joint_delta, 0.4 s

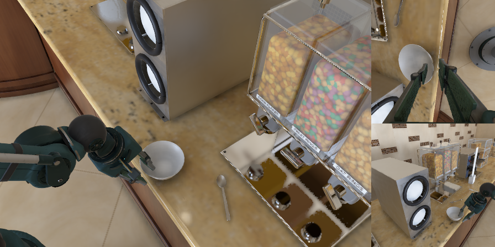R joints -4 -13 138 0 68 -89, 479 33 58, 38 2 -92, -92 -6 -38, 35. Torso joints 81. Camera 285 -474 954, 35 51 -79, 82 -57 0

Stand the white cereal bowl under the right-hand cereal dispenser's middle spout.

R503509506504506496465
